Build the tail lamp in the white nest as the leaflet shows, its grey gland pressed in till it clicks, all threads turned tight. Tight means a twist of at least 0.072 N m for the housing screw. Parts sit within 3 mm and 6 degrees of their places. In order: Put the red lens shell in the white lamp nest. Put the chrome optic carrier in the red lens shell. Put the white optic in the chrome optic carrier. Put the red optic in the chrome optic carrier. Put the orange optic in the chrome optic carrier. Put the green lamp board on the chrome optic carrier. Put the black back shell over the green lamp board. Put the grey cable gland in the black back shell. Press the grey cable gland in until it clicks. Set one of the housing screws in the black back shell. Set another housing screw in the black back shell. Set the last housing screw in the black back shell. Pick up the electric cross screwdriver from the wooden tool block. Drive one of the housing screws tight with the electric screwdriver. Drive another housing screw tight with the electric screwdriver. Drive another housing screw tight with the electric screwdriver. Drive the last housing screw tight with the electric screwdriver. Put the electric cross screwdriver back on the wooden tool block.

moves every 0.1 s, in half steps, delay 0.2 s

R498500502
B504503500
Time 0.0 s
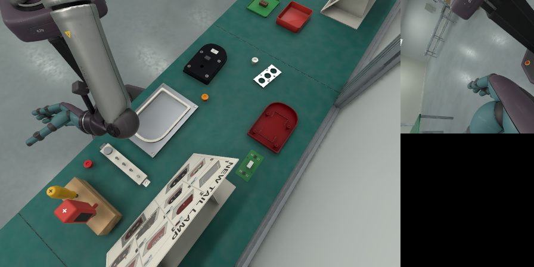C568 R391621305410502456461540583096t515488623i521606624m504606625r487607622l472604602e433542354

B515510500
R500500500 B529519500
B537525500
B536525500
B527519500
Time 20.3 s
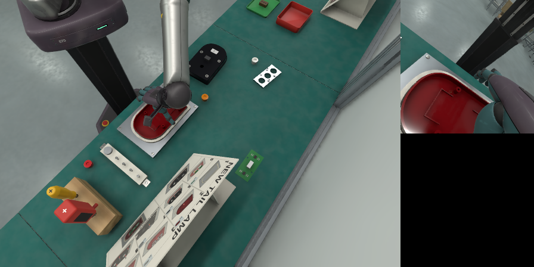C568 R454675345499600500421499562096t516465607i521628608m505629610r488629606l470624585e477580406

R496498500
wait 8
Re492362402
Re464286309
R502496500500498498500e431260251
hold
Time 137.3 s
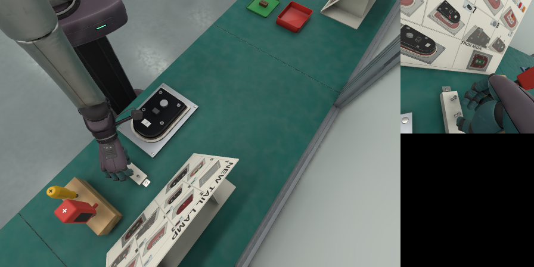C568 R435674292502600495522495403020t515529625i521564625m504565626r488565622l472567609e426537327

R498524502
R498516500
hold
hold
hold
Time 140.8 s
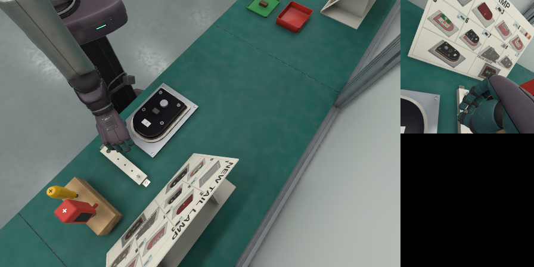C568 R437662313502600495548495412003t515537625i521555625m504555625r488550622l473551609e422525335

R515502646502446498500t500500499
R511506632502448498500m501500500
R510512610502452498500
R506516578502462498500
R503516548500472500500t500501500m500499500
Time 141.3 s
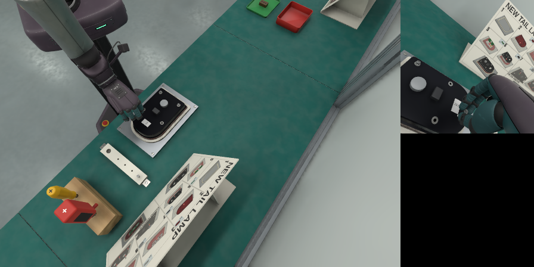C568 R441663340504600496575495435003t515537624i521555625m504556625r488550622l473551609e427529335

R500512524t500503499i499498499
R498506510500492500500m500499499
R498502504
Rt500502500m500499499
Rt500503500
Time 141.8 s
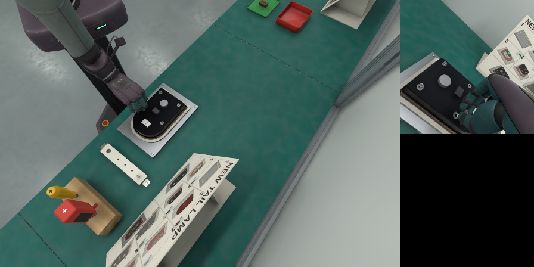C568 R441665348504600497585495447002t515538624i521554625m504556625r488550622l473551609e431535333

hold
hold
R498500500t499502499
R500502500t499501499
R500506500i501500500
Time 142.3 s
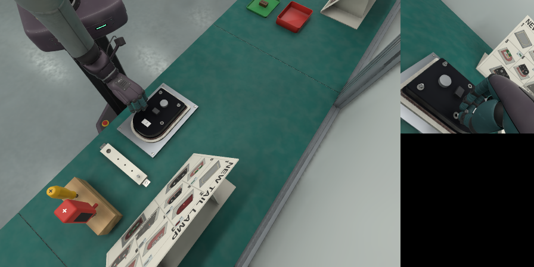C568 R441665348504600497585495447002t515538624i521554625m504556625r488550622l473551609e431535332

R502510500t500501500
R500518500t500502500
R500522500t500503499i500499500
R498526500
R498526500t500502499m500499500
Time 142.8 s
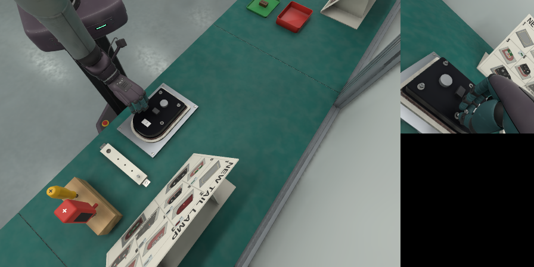C568 R442667348504600497585495447002t515538624i522554625m504556625r488550622l473551609e432536332

R498522502t500501500
R498516500
hold
R498504500t500501500
hold
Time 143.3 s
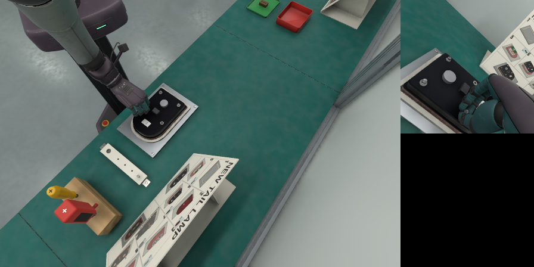C568 R442672348504600497585495447002t515538624i521554625m504556625r488550622l473551609e434543329

hold
Rt499500500m500499500
Rt499500500m500499500
Rt500499500i500501500m500501500r500501500l500501500
Rt500496500i500504500m500503500r500504500l500504500
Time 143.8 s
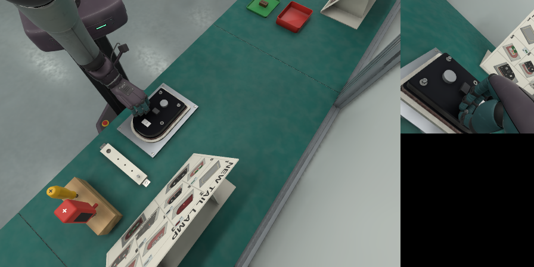C568 R442672348504600497585495447002t515538624i521554625m504556626r488550622l473551609e434543329

Rt500494500i500506500m500506500r500506500l500506500
Rt500490500i500509500m500508499r500515501l500514500
Rt500489500r500511500
Rt499489501m500503500r500508500
Rt500498500
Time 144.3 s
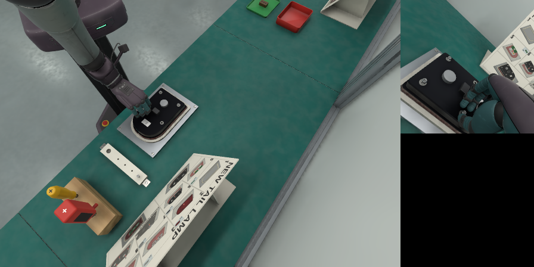C568 R442672348504600497585495447015t515532624i521561625m504563625r488560622l472561609e434543329

R498492500t500502500l500501500
R498484498t500504500
R498476482500504500500
R497472460500510500500
R498478426500518500500
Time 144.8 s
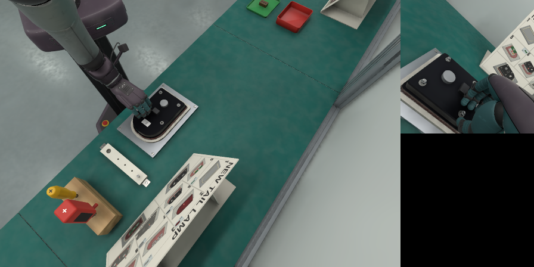C568 R442670348504600497584495447020t515529624i521564625m504564625r488564622l472566609e433541330

R498486396500524498500
R497496370500530498500
R497502356500534500500
R497506348500536500500
R497508346500536500500
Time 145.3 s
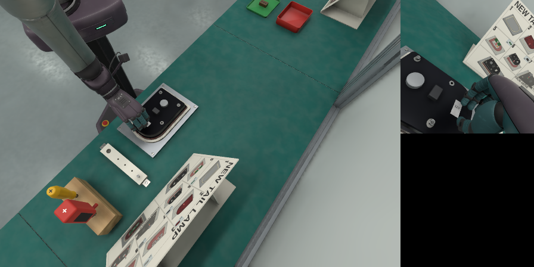C568 R442668331504600497577495436020t515529624i521564625m504564625r488564622l472567609e427534330

R497508346500536500500
R497508348498536500500
R497512362498536500500
R498516380498532500500
R498518412498526500500
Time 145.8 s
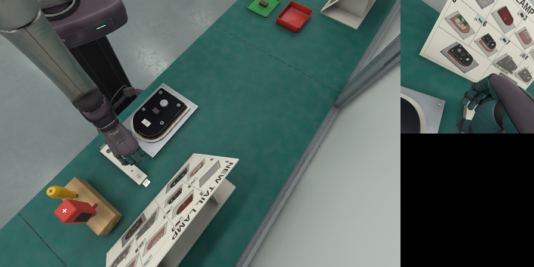C568 R442670302503600496559495420020t515529624i521564625m504564625r488564622l472567609e420532328

R499516442500518500500
R499510470
hold
hold
hold
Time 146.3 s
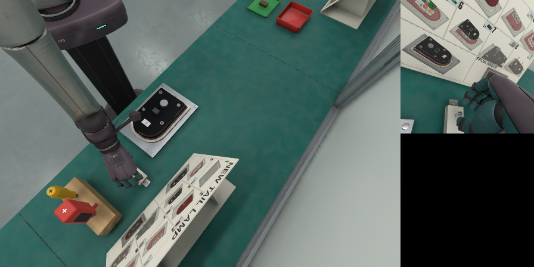C568 R442673287503600496547495412020t515529624i521564625m504564625r488564622l472567609e421536326

hold
R498504500498500500500
R498512500
R498522500
R498528500498500500500
R498528502
R498524502
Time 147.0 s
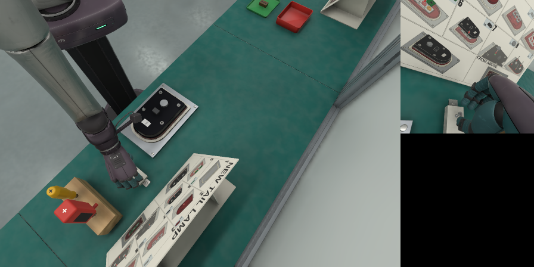C568 R442675287503600495547495412020t515529624i521564625m504564625r488564622l472567609e421538325

hold
R498508500
hold
hold
hold
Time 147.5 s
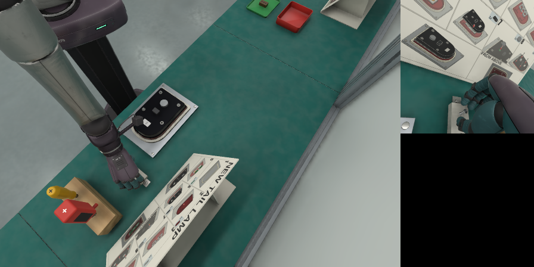C568 R442679287502600495547494412020t515529624i521564625m504564625r488564622l472567609e423542323

R498500504t500504500i500496500m500495500r500494500l500495500
hold
Rt500504500i500496500m500494500r500494500l500495500
Rt500504500i500495500m500495500r500496499l500495500
R500498502t500504500
R500496502t500504500
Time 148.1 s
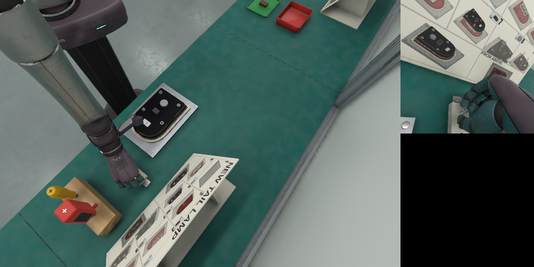C568 R442680287502600495547494412012t515533624i521560625m504559626r488559622l472562609e423542323

R500492502t500504499i499498499m500498499
R498486502t499500500i499500500m500500499
R498476502t500503499i500498499m500499499
R498464500i500498500m500498500r500494500l500494500
R498448500
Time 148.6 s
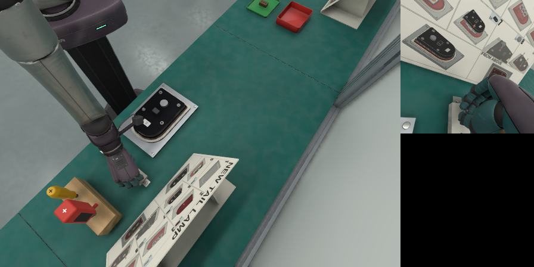C568 R442679287502600495547494412003t515538624i521556625m504556625r488557621l472558609e423542323

R500438502
R502434514
R507438526r500499500
R517448550
R527460573
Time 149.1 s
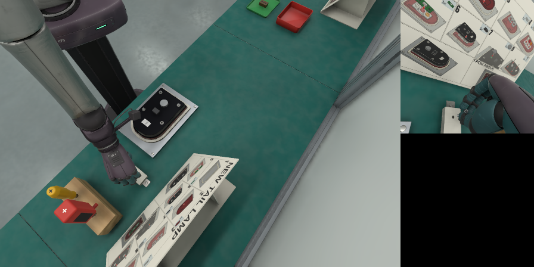C568 R442669288502600495547494412002t515538624i521555625m504555626r488551621l472552609e421531329

R538474601t500501500
R546486621
R551494637
R553498641t499500500i500501500
R549502639
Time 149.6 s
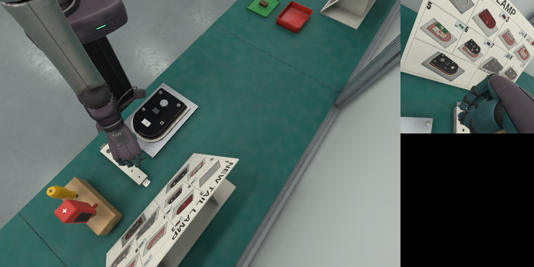C568 R447662301503600495547494412002t515538624i521555625m504555626r488550621l472552609e427525337

R545506629
R536510609e569512563
R528512587i500499500e557514551
R519512556e541516533
R509512534e528514517
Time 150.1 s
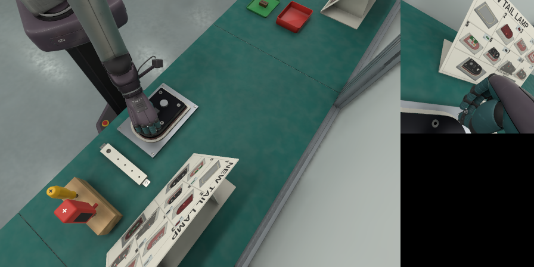C568 R457663327502600495547494412003t515537624i521556625m504555625r488550621l472552609e443526350

hold
R500506508
hold
hold
hold
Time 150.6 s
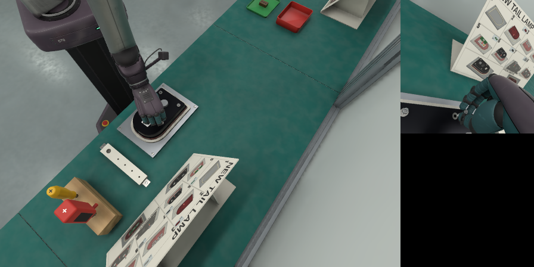C568 R460665334502600495547494412003t515537624i521555625m504555625r488550621l472552609e448528355

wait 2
R498500500
R500504500
R500508500
R500516502t501500500
R498522502
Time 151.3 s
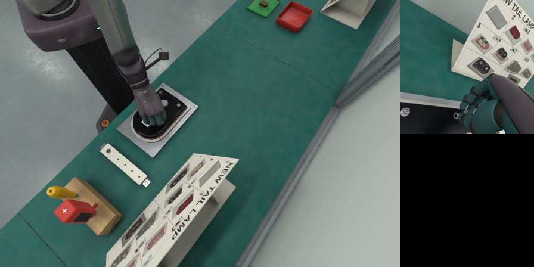C568 R460666334502600495547494412003t515537624i521555625m504555625r488550621l472552609e449529354

R498526502
R498526500
R498522500t499501500
R498516500
hold
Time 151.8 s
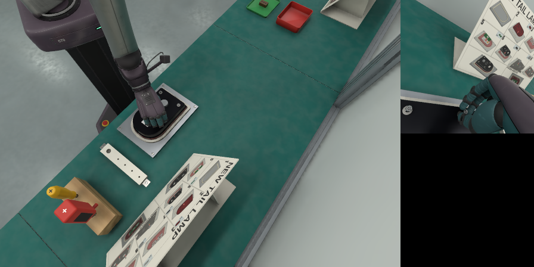C568 R460670334502600495547494412003t516536624i521555625m504554625r488550621l472552609e451533353

hold
hold
hold
hold
hold
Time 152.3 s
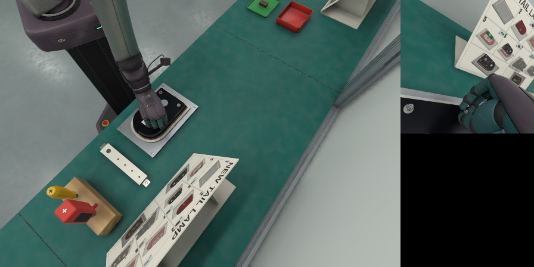C568 R460672334502600495547494412003t515537625i521555625m504554625r488550621l472552609e452535352

Rt500499500
Rt500498500i500502500m500502500r500502500l500502500
Rt500495500i500505500m500505500r500505500l500505500
Rt500491500i500509500m500511500r500512500l500515500
Rt500490500m500509500r500509500l500513500
Rt500491500m500505500r500509500l500509500
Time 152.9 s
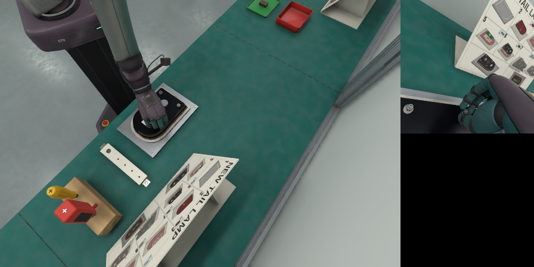C568 R460672334502600495547494412006t515536624i521557625m504556625r488552621l472554609e452535352

Rt500493500r500505500
R496494502
R496482502
R498470502t500499501
R498460500t500503500
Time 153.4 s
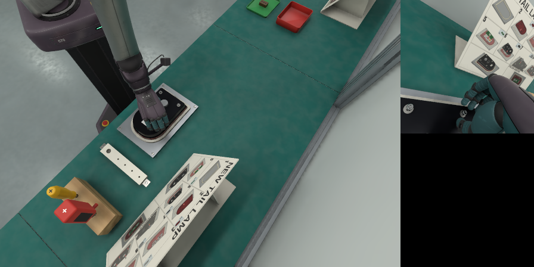C568 R460672334502600495547494412023t515526624i521564625m504564625r488564621l472566609e452535352

R498464500t500504500
Rt500504500
hold
hold
hold
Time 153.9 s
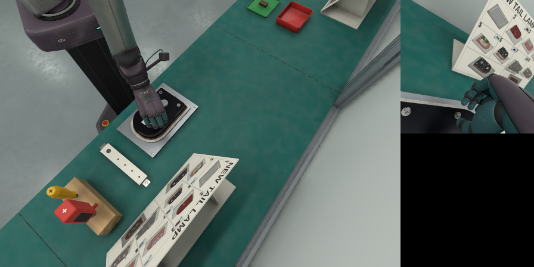C568 R460666334502600495547494412021t515528624i521564625m504564625r488565621l472566609e449529354

R496490498t500494500i500506500m500506500r500507500l501507500
R492480494t500482500i500518500m500514500r500514501l501517500
R486460486t500477500i500522500m500519500r500521501l500522500
R478440476i500517500m500516500l500516499
R471416461m500511500r500511499
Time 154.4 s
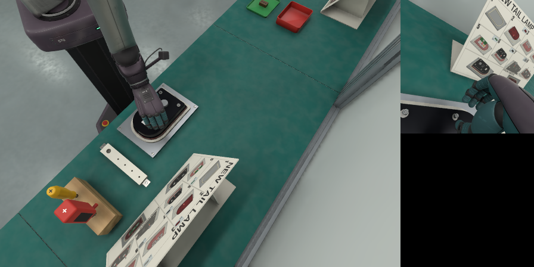C568 R460664334502600495547494412040t515519625i521575626m504573625r488574622l473578610e448527355

R463396449l501501499
R455384439502500498500
R449380433502500494500l499504499
R444390425506500488500
R442402421508500482500
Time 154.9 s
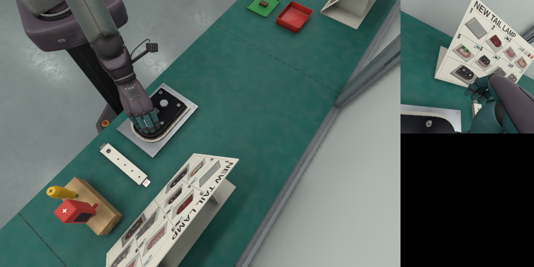C568 R455647325503600495547494412067t515505624i521587625m504587625r488588621l474586610e433512359

R440422421510500476500e352462491
R440438423513500470500e358480479
R440452425515500466500e363496467
R440460425515498464500e361510459
R438464425517498462500e357520457
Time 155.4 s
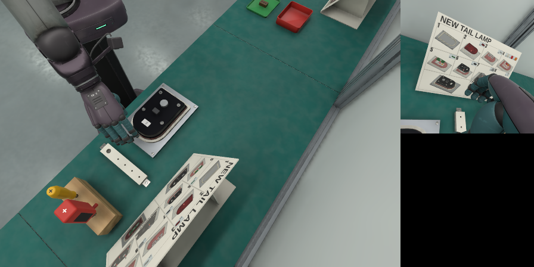C568 R444630309519598502546493411067t515505624i521587625m504587625r488589621l472590609e400500359

R436464421519498458500
R434464417519500456500
R430466413521500454500
R426470410521498452500
R426476410523498450500
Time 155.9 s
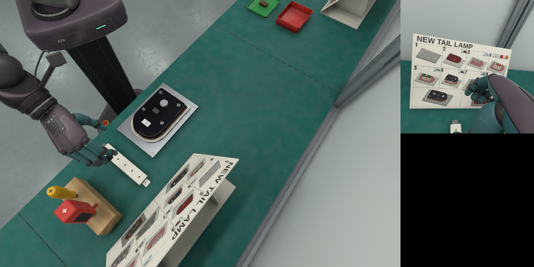C568 R435623295542590512545491411067t515505624i521587625m504587625r488589621l472590609e378504352

R424484408523498450500
R424492406523498450500
R424500404523498450500
R426504404523498450500e440610425
R426506402523498450500e439622429
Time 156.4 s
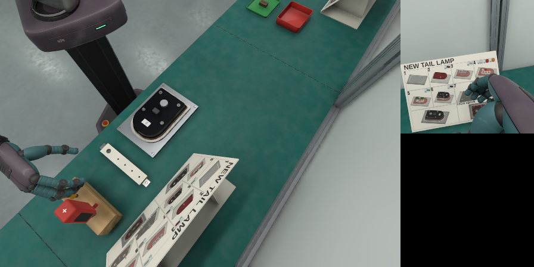C568 R421618275570567526543490410067t515505624i521587625m504587625r488589621l472590609e363519338

R430512407523498450500
R434518413523500450500
R444534425523500448500
R455552439521500448500
R469574459521500450500
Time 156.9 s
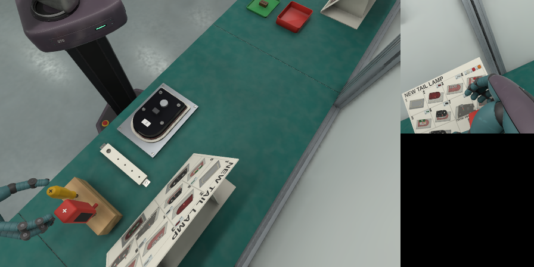C568 R409620257587536535541491409067t515505624i521587625m504587625r488589621l472590609e353544325

R480590476521500450500
R490594490519500456500
R496590498517500460500
R500572502513500470500e504622496
R502552504508500478500e504594500
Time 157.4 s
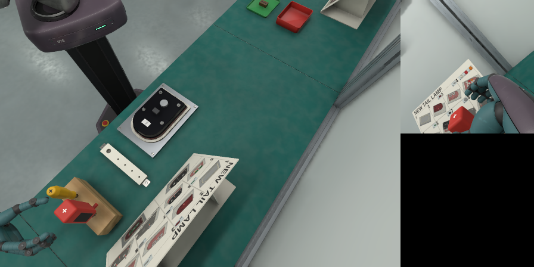C568 R405633251592505538539491408067t515505624i521587625m504587625r488589621l472590609e350570319

R502530504
R500516504502500494500
hold
hold
hold
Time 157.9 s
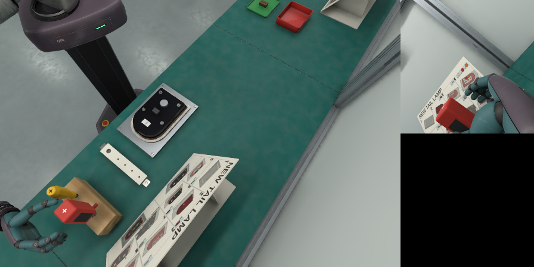C568 R405641251592492538538491408067t515505624i521587625m504587625r488589621l472590609e351587318

hold
hold
hold
R504498504
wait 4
R508496506
